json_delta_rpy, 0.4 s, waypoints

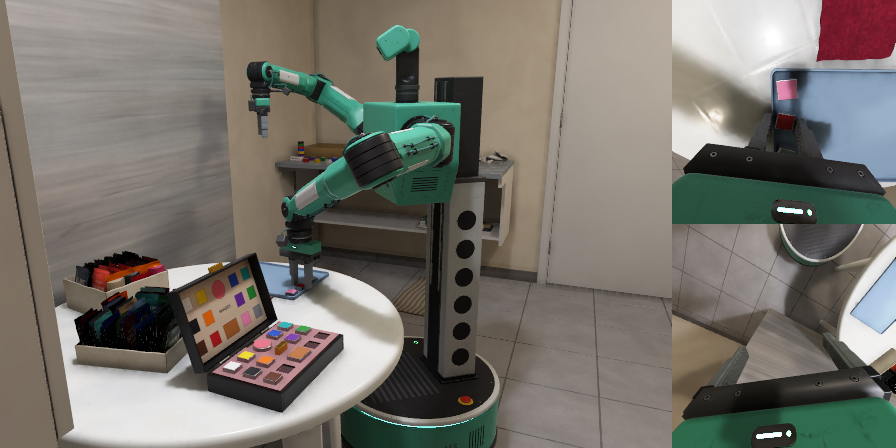R 468 -339 1107, 0 0 -100, 0 100 0, 110. L 442 232 745, 0 0 -100, 65 -76 0, 36. Base. Camera 666 1563 1258, -23 -94 -25, -97 24 -1

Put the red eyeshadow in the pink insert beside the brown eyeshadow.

{"right": {"position": {"x": 0.2, "y": 0.0, "z": -0.1}, "rotation": {"roll": 0.0, "pitch": -0.1, "yaw": 0.0}}, "left": {"position": {"x": 0.3, "y": 0.5, "z": -0.6}, "rotation": {"roll": -0.4, "pitch": -0.3, "yaw": 0.0}, "grip": 0.29}}
